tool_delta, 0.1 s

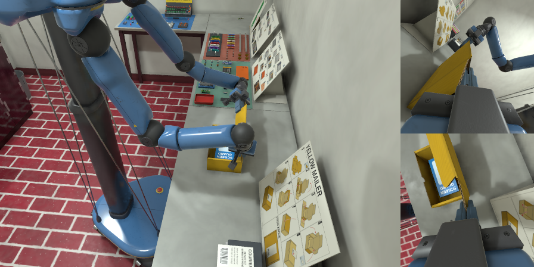R 163 807 791, 13 87 48, 96 2 -29, 6. L 175 789 1045, -13 0 -99, -76 -64 10, 2. Base. Camera 1773, 0 66 75, 100 0 0

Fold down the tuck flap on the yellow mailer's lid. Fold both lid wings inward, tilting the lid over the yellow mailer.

R500499500500500500494 L501493500501501518498 B500500500
